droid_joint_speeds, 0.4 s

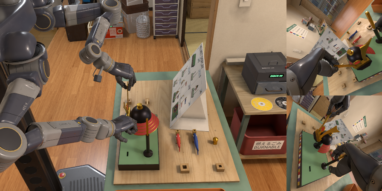R joints 93 84 -137 121 -29 -7 77, 366 -232 191, 33 6 -94, 70 66 28, 32, tips 15 23 124, 24 70 125, 6 70 125, -10 41 66, -21 39 60. L joints 4 85 -104 112 39 -98 95, 402 -16 266, 14 21 -97, -97 20 -10, 0, tips 14 -38 124, 25 -50 126, 6 -51 125, -10 -42 57, -22 -41 52. Torso joints 715. Base. Camera 310 -951 975, 13 77 -63, 98 -19 -3

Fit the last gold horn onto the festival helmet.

[0.00, 0.00, 0.00, 0.00, 0.00, 0.00, 0.00, 0.66, 0.000, 0.000, 0.000, 0.000, 0.000, 0.000, 0.000, 0.000, 0.000, 0.000, 0.000, 0.000, 0.000, 0.000, 0.000, 0.02, -0.06, -0.13, 0.08, -0.18, 0.01, 0.16, 0.99, 0.000, 0.000, 0.000, 0.000, 0.000, 0.000, 0.000, 0.000, 0.000, 0.000, 0.000, 0.000, -0.001, -0.002, -0.003, 0.000, 0.000, 0.000, 0.000]
